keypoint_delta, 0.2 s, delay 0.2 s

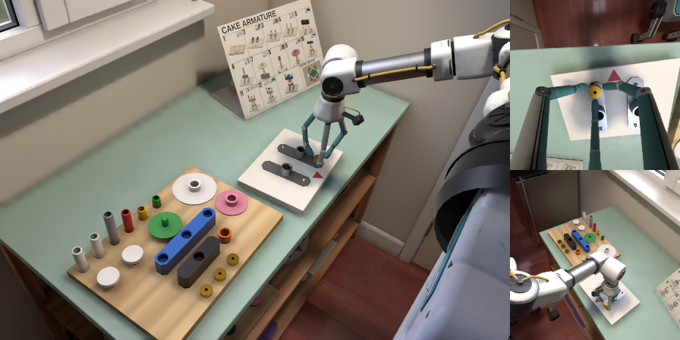R 233 777 891, 0 100 0, -93 0 -37, 34, tips 0 -23 199, 21 12 199, -20 12 199. Base. Camera 830, 5 69 73, 100 -7 0

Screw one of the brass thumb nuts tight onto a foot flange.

R500500500457500538543499461t500501500i500500500m501500500
